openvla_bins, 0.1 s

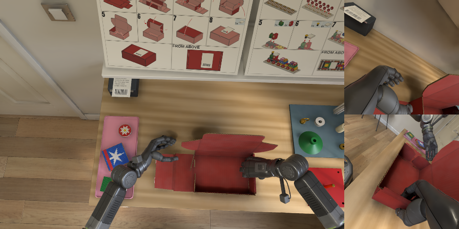R 309 238 1116, 9 33 94, -98 -12 13, 3, tips 15 36 123, 21 53 123, 5 55 123, -13 57 121, -27 58 109. L 6 137 1102, 94 7 33, 13 82 -55, 58, tips 15 -10 125, 21 -83 125, 4 -84 125, -12 -85 121, -27 -88 110. Base. Camera 1163, -1 -33 -94

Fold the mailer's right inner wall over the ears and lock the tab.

128 128 128 128 128 128 0 128 128 128 128 128 128 128 128 128 128 128 128 128 128 128 128 131 124 137 126 137 159 128 128 128 128 128 128 128 128 128 128 128 128 128 130 128 128 128 128
